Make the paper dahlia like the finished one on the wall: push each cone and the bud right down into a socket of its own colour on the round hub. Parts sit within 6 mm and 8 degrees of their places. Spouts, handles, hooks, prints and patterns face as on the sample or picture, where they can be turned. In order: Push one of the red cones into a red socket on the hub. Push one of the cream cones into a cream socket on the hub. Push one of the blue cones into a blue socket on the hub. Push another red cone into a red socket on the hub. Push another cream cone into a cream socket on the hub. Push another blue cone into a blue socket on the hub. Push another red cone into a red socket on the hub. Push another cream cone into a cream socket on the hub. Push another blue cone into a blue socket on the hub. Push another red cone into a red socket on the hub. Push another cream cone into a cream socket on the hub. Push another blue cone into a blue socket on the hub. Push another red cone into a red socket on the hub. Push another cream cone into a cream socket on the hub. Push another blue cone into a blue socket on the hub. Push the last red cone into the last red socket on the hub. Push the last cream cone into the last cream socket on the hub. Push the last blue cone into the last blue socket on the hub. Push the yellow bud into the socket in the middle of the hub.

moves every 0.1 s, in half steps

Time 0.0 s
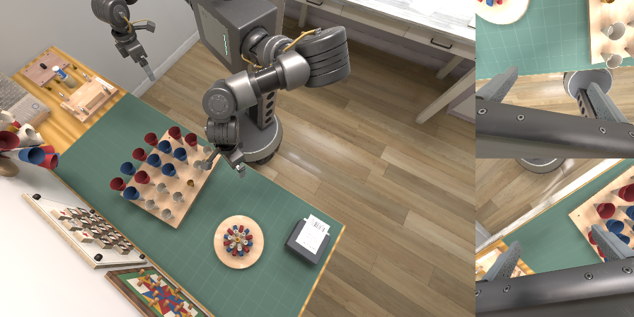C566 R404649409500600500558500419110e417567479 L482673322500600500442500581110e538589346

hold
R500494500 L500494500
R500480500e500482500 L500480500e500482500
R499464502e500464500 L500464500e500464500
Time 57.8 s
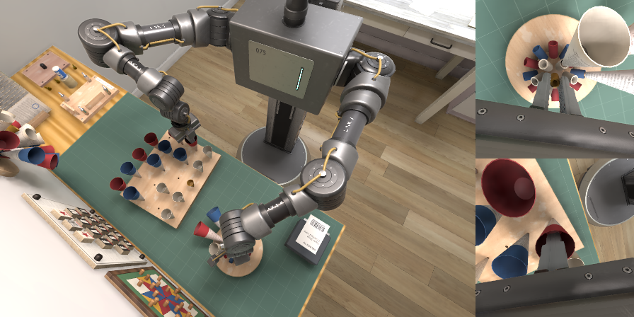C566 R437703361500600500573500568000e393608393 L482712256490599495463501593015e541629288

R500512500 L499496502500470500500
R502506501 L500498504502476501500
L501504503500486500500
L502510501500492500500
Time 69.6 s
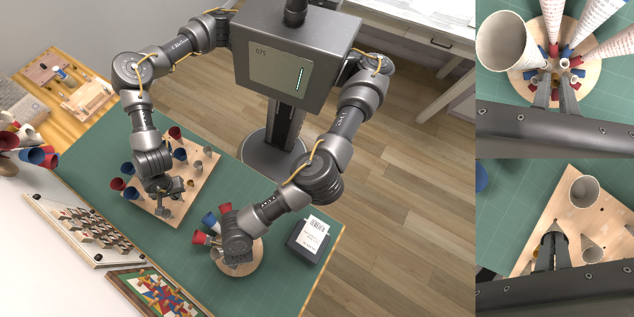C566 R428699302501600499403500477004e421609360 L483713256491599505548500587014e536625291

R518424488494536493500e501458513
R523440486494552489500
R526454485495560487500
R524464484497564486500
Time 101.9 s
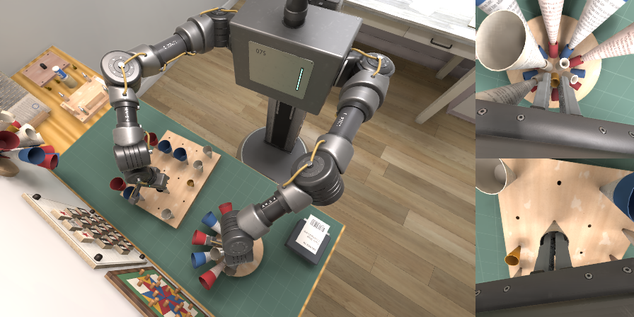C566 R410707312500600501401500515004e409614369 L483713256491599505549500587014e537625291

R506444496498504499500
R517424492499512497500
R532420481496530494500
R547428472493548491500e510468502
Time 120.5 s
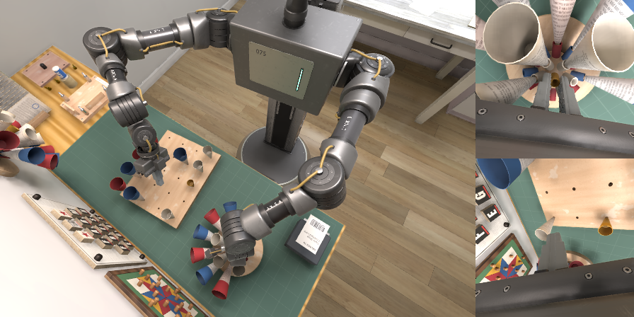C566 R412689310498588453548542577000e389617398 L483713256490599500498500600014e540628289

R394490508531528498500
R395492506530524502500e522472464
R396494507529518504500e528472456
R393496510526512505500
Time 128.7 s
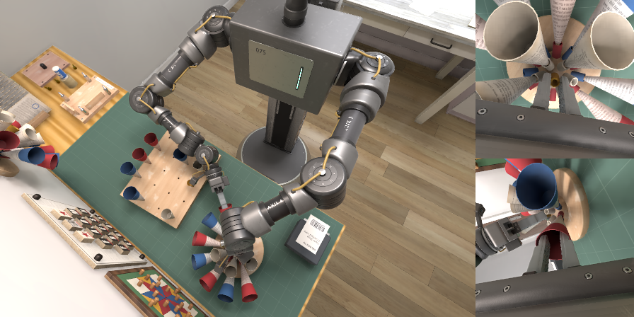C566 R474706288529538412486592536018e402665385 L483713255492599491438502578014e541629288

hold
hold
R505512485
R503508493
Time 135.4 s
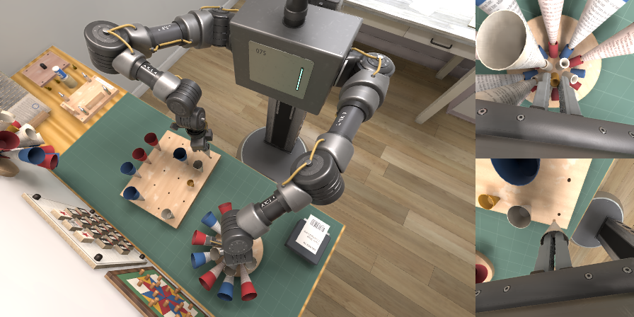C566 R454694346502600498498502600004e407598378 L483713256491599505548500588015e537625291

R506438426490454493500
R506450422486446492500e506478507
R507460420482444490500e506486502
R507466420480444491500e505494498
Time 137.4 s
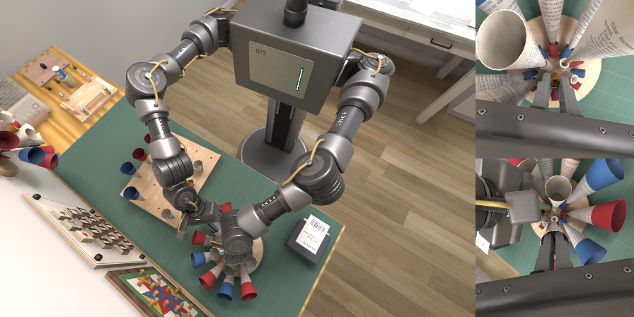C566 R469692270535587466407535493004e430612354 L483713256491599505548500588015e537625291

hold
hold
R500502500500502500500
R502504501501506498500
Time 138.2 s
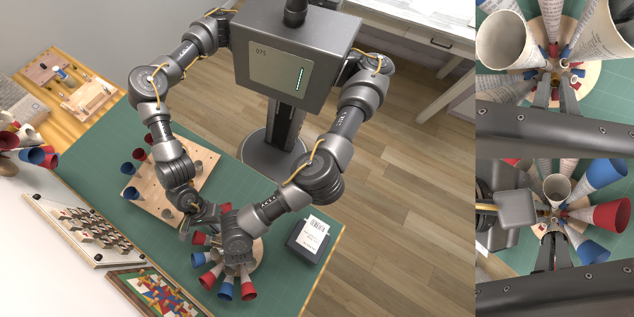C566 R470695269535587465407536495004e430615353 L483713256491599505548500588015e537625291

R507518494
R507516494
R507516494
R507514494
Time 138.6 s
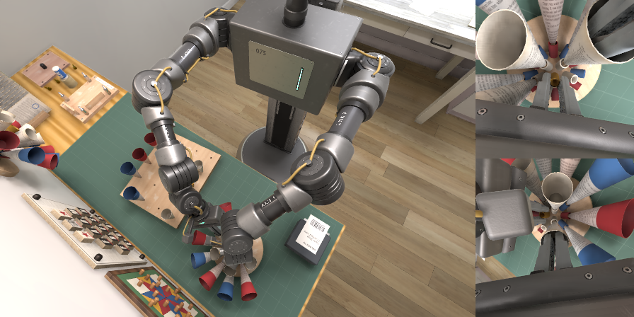C566 R471698268535587465407536495004e432617352 L483713256491599505548500588015e537625291

R505512493
R504512495
R504512495500502500500
R507516494
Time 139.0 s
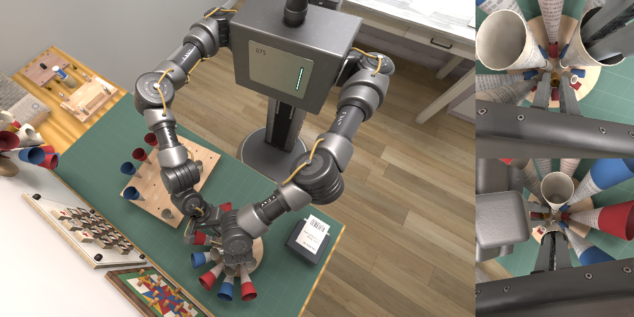C566 R471699267535587465407536496004e433618351 L483713256491600504548500588015e536625291

R508520492
R510522491
hold
hold
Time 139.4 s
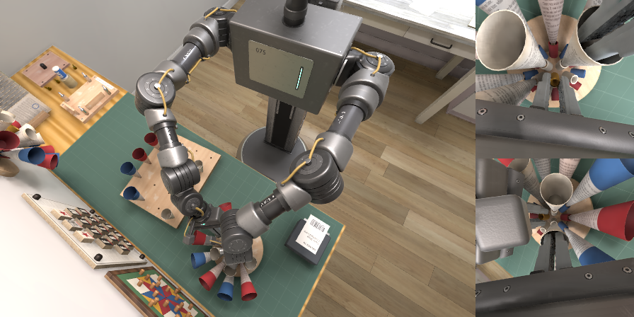C566 R471699267535587464407536496004e433619351 L483713256491600504548501588015e536625291

R509516495
R505510498
R504504502
R501498503502498501497
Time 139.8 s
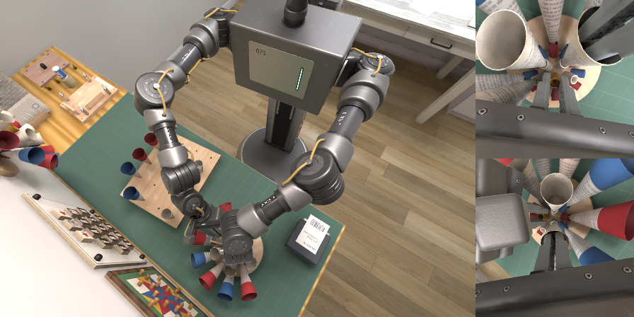C566 R471699267534587465406535496004e433618351 L483713256491600504548500588015e537625291

R501496503
R501496503501500498500
hold
R497500501 L500500500
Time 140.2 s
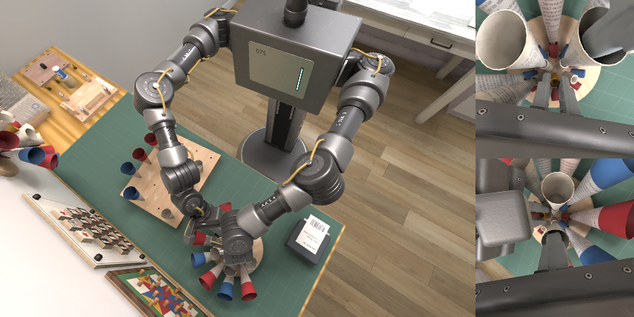C566 R472699267535587465407536496000e433618351 L483713256491599505548500588015e537625291

R500500500
hold
hold
hold
R494488504
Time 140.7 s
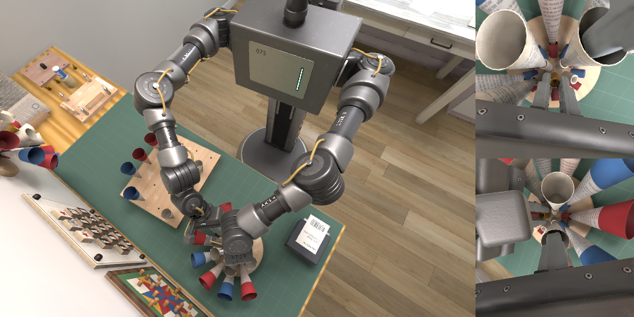C566 R472699267535587465407536496000e433618351 L483713256491599505548500588015e537625291

R488474512
R479458524
R470448535
R458450556500498500500
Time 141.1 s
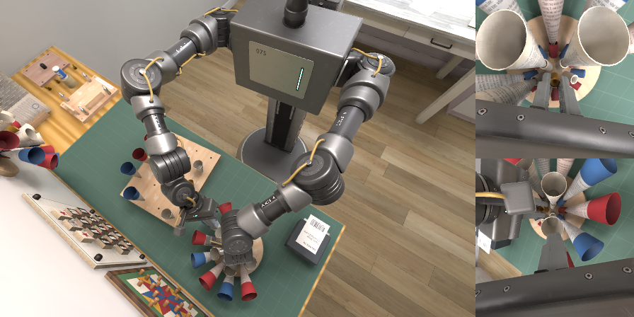C566 R466689274535587465407536496000e426611356 L483713256491599505548500588015e536625291

R452460575499496502500e432452562
R450474585498492504500e431458568
R449484591500490504500e437464571
R448490595504490511500
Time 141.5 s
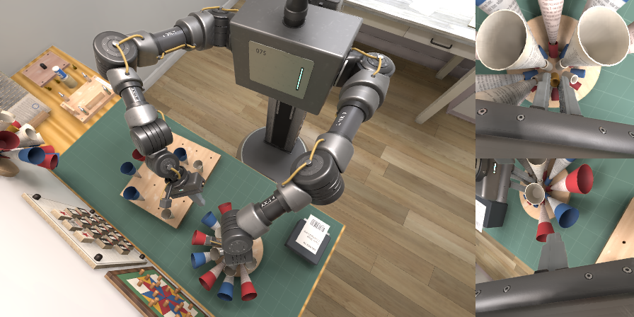C566 R455684293534588466406532491000e412602371 L483713256491599505548500588015e536625291

R448494595511490516500
R447498597517490521500
R446502599522488525500
R446504599521488527500
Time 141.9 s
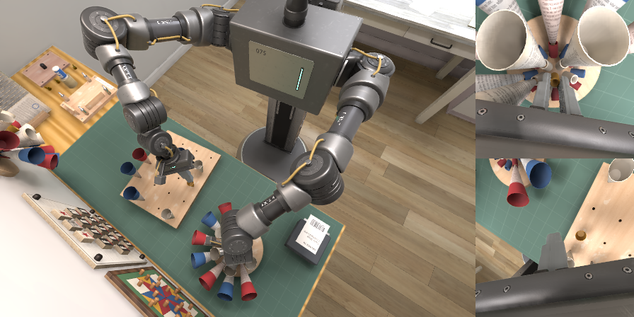C566 R443683314521596479403518486000e406593381 L483713256491599505548500588015e536625291

R446506599521490527500
R446510599524490526500e494480524
R446514599525490524500e491490520
R450518590521494518500e481506524
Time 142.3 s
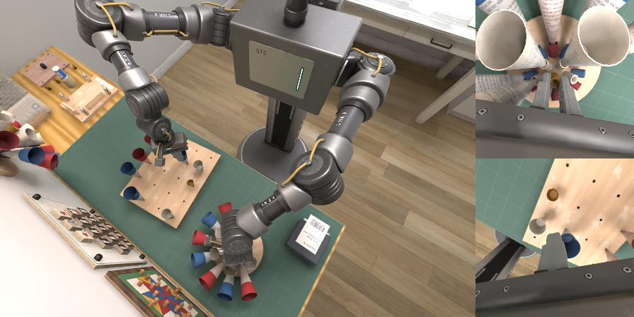C566 R432685335504600495402503480000e404588388 L483713256491599505548500588015e536625291

R459522574514498513500e474518526
R473524547
R486522522
R497514507
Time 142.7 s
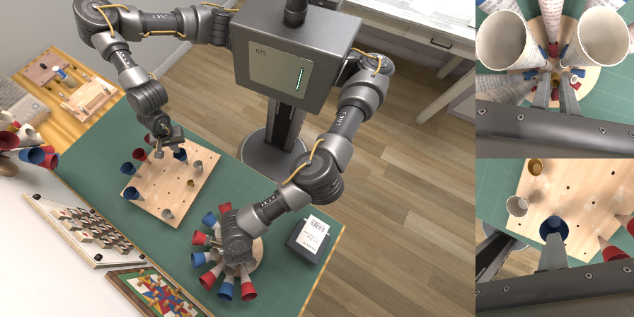C566 R427690344500600500402500480000e400592392 L483713256491600505548500588015e536625291

R499504502
R500500500
hold
hold
R500506500 L500494500500498500500
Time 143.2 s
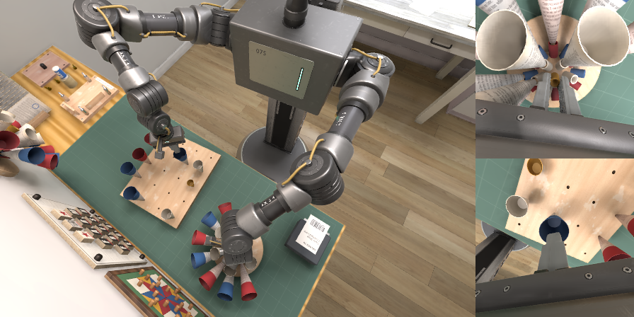C566 R427690344500600500402500480000e400592392 L483713256491600505548500588015e536625291

R503512499 L500488500500494500500
R502526501502500501500 L500486500500484500500
R502536501 L499490502499474502500
R502542501 L501494503499468502500
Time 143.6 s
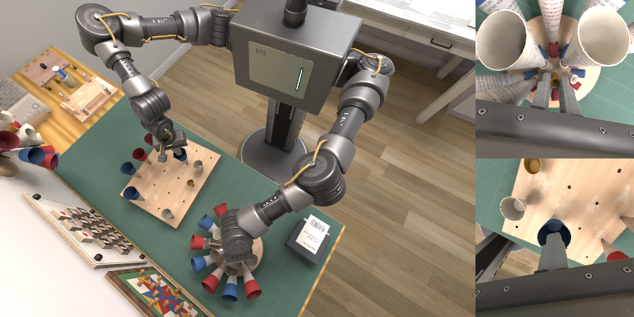C566 R427697344500600501402500480000e399596390 L482711256490599503535500594015e538624290

R500542500 L502492501500466500500
R499534502e491536492 L499492502500466500500
R499522502499500502511e488532497 L499494502500464500500
R501512503 L500496504500468500500
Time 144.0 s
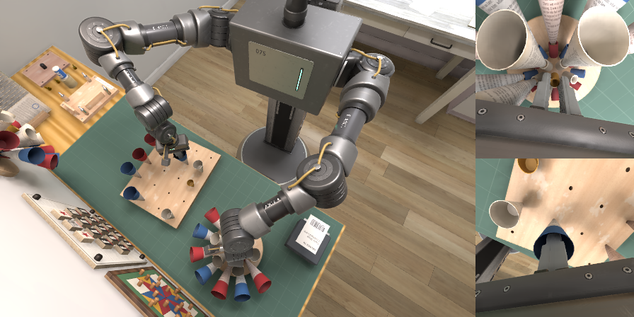C566 R427703344499600501402500480000e398603388 L482711257490600501509500600015e539625289

L501496503500476500500
R502500501 L502504501500486500500
L502510501500494500500
L499506502
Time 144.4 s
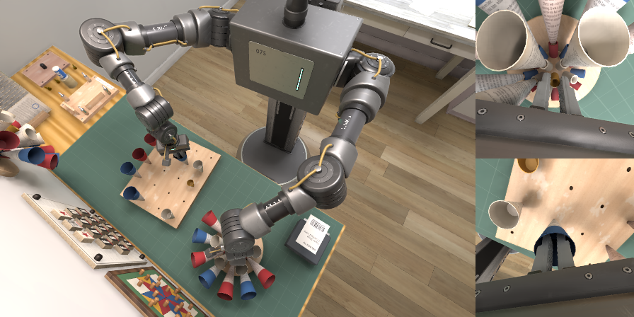C566 R427704344499600501402499480009e398604387 L483713257490600500499500600015e540627289

R499498502
R500486500
R500468500
R503440499496506498500
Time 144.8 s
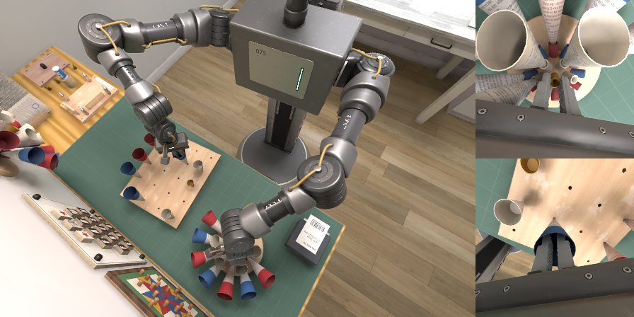C566 R427699344499600500402499481009e398601388 L483713257491600500499500600015e540627289

R507418494494516498500
R513416490489534495500
R518428484486550492500
R519448482485556489500e495478531
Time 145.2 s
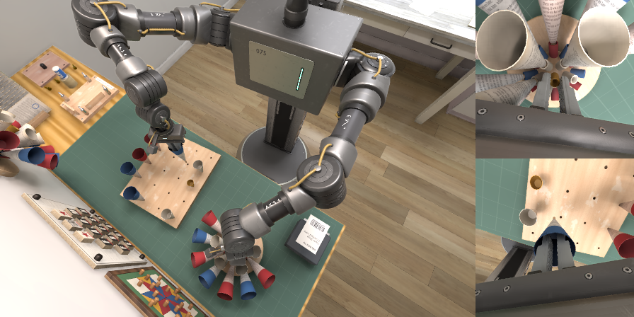C566 R430682341503600491401504510009e397593396 L483713257491600500499500600015e539627289

R519462482484558487500e492488527
R521472481483558484500e490498524
R524478480484558482500
R524484480485558480500
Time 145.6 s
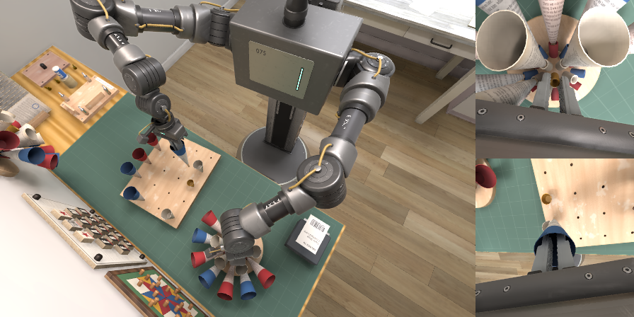C566 R435676337508597476415519550009e396592401 L483713257491600500499500600015e539627289

R526488476485558478500
R526494474486556477500
R526498474487556475500
R526500474486556472500
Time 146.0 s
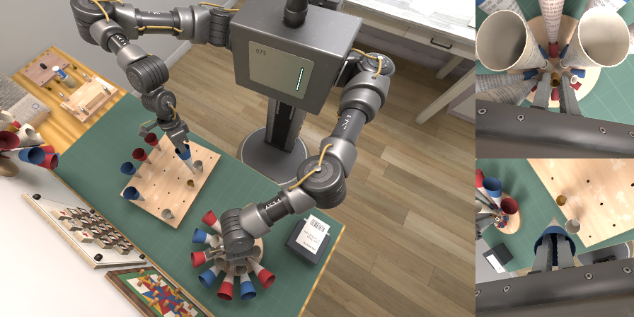C566 R441675331511592462449538577009e393595402 L483713257491600500499500600015e539627289

R526502474487554470500e494518498
R528508475488552467500e496520494
R529510473489552465500
R527514473489550465500
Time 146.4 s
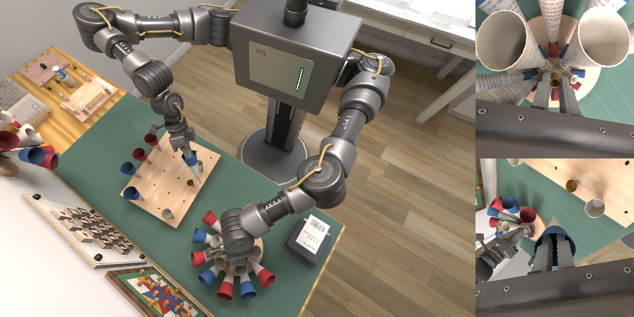C566 R447677325516584449493553585009e392600400 L483713257491600500499500600015e539627289

R529516473490550463500
R529518473491548461500
R529520473490546458500
R527522473491544457500
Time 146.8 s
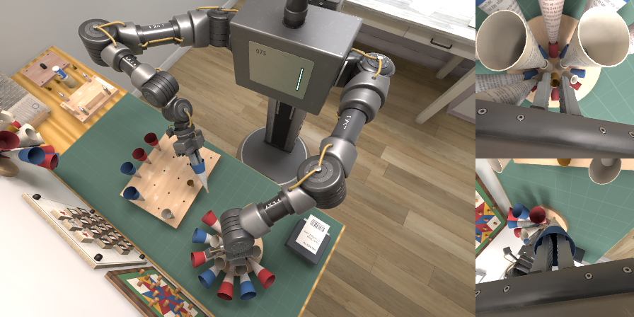C566 R454681319519575437539553575009e391610397 L482713257491600500499500600015e539627289

R527524473493544456500
R527528473492542453500e496560485
R527530473492540453500e496566489 L500500500
R527532473493538451500e495580491
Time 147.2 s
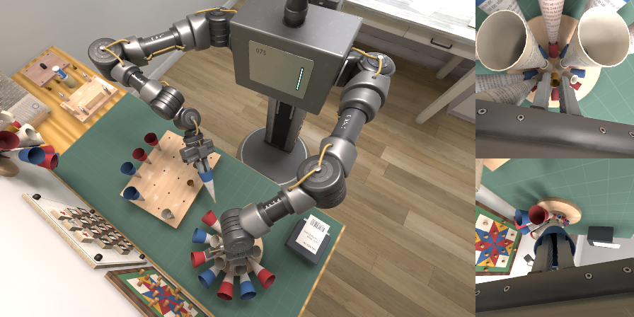C566 R460687313522564427576535554009e390623393 L482713257490600500499500600015e539626289

R529536469494536449500e502588494
R533540460494534449500
R540548452493532451500
R540552443494522463500 L500500500500498500500
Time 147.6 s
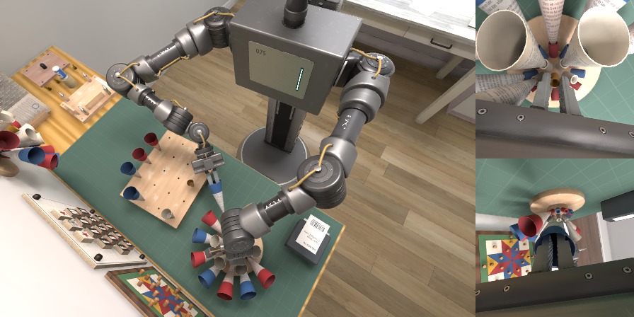C566 R467697303524552418595505531009e392644390 L482713257490600500499500600015e540627289

R535548439496512479500
R526534450
R517522466498500499500
R505510483e510502487
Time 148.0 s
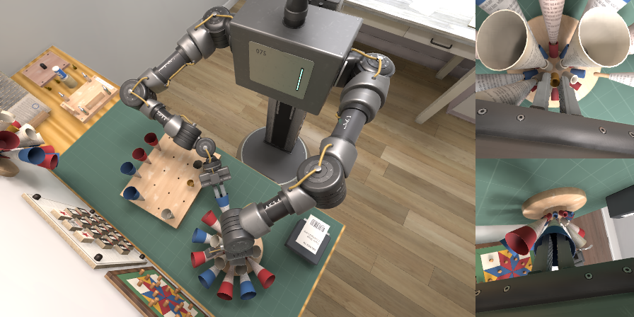C566 R472704294524550417596499528009e398655384 L482713257491600500499500600015e539627289

R502502494
hold
hold
R503502497501502498500
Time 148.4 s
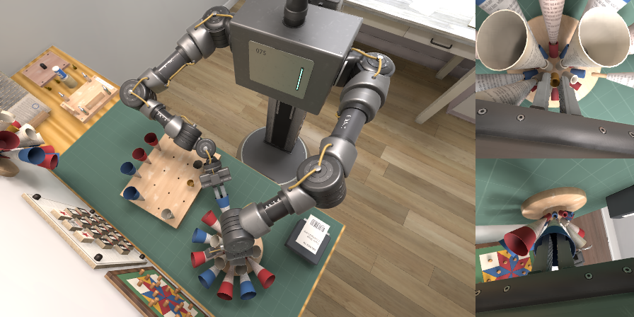C566 R472704293524550417596499528009e399655383 L482713257490600500499500600015e539627289

R507504494
R508506492499502497500
R506508487499502497500
R505508485
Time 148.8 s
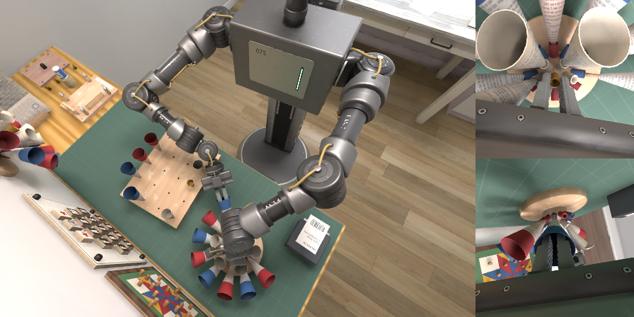C566 R473706291524549416597497526009e400657382 L482713257490600500499500600015e539627289

R505508485
R505510485
R505510483
R505510483
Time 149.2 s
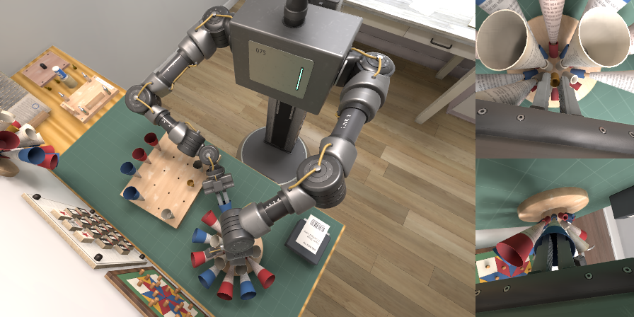C566 R474708288524549416597497526009e402658380 L482713257490600500498500600015e539627289

R505508485
R504506486
R504504486
R505506483
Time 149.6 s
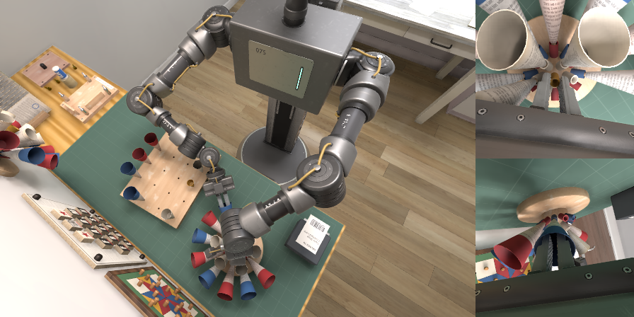C566 R475708286524549416597497526009e404659379 L483713256491600499498501600015e539627289

R507508479
R506510476
R507512475
R508514473
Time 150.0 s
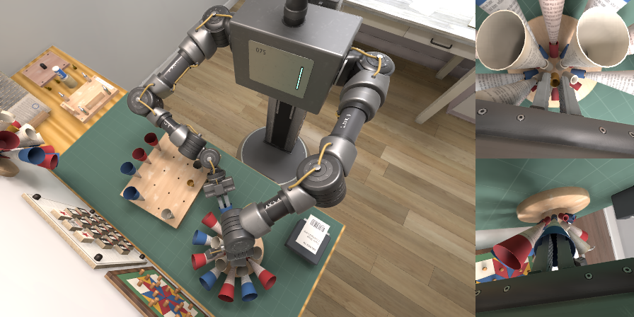C566 R475708285524549416596497526009e404659378 L483713255491600498497502600015e539627289

R508516473
hold
hold
R503512484
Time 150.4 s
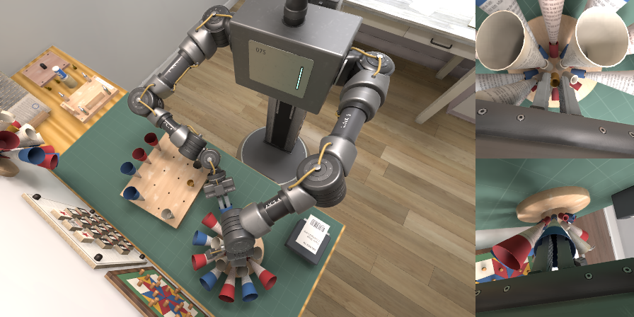C566 R475708285524549416596497526009e405659377 L483713255491600497497502600015e539627289

R501508494
R499504502
R499502508502500501497e496492500
R498500510
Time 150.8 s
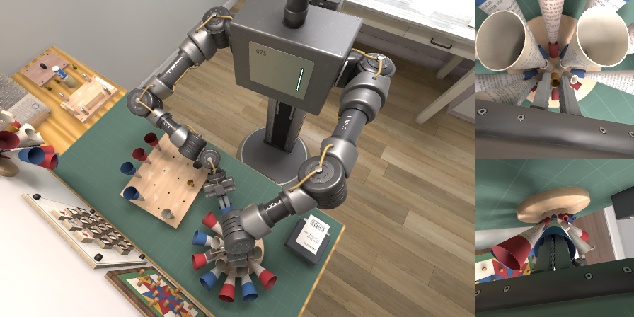C566 R475709285524549416596497526002e404659378 L483713256491600499498501600015e540626289

R496498509500500500497 L493500510502502501500
hold
hold
hold
R502500501 L501500503
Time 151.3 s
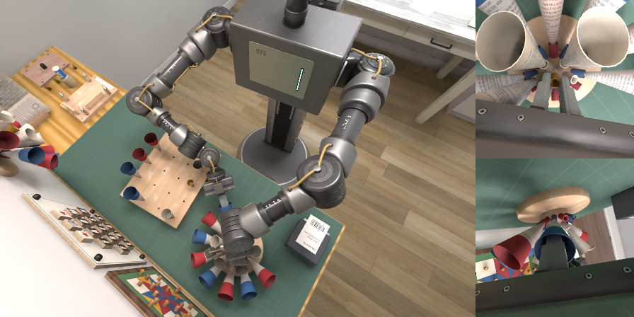C566 R475708286524549416597497526000e403659379 L482713256491600499498501600015e539627289

hold
hold
hold
R497492512
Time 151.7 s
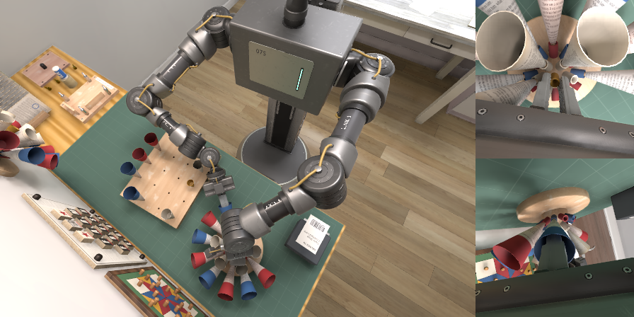C566 R475708287524549416597497526000e403659379 L482713256490600499499501600015e540627289

R492482527
R483470549
R477462568502500501500
R463462580507500503500e454450550
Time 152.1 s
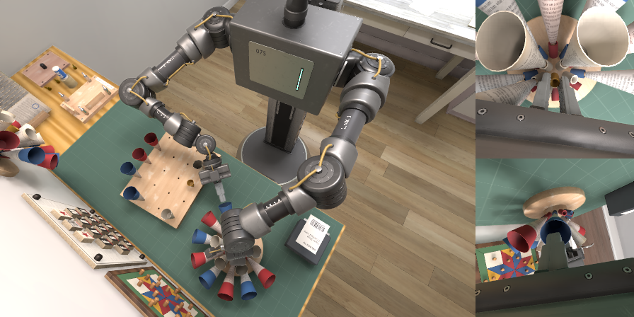C566 R471702298524550417597497526000e397655385 L482713256490600499499501600015e540627289

R452466586513498506500e453426552
R441472586522496510500e458404547
R435476583529496513500e466390538
R431480579534498513500e478390536
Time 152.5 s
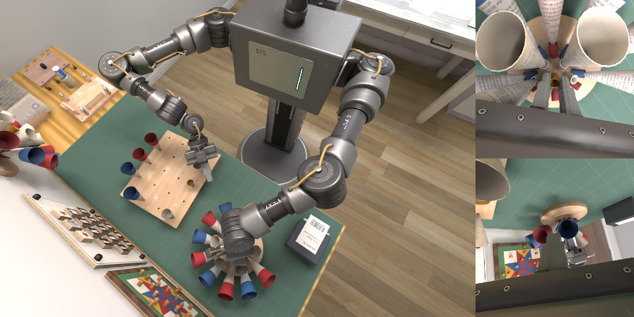C566 R458695316521565427596500528000e388637396 L482713257490600499499501600015e540627289

R425482576537498514500e485396539
R424484574537496514500e491410542
R421484572537496514500
R420484568537496514500
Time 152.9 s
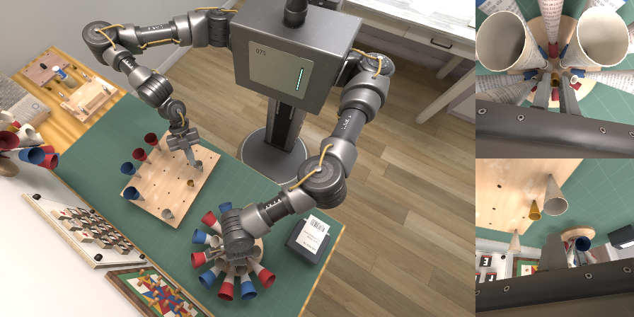C566 R441692332515583447595502531000e385618406 L482713257490600499499501600015e540627289

R418484567537496514500
R417486566537494514500
R415488565537494514500
R415488561538496512500e505462518
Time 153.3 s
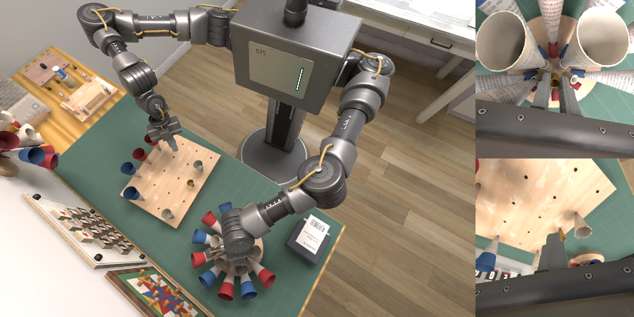C566 R423689346508596472593502535000e385609415 L482713257490600499499501600015e540627289

R411488559538496512500e507466509
R408492556535494511500e506474507
R408496556533494510500e507474505
R412500551523498508500e507476509
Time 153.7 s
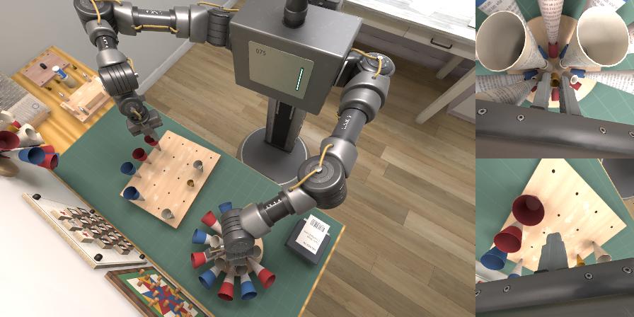C566 R404687358502600496592500539000e386603418 L482713257490600499499501600015e540627289

R423504541515498506500e502486516
R448510525
R473516512504500502500
R491512505
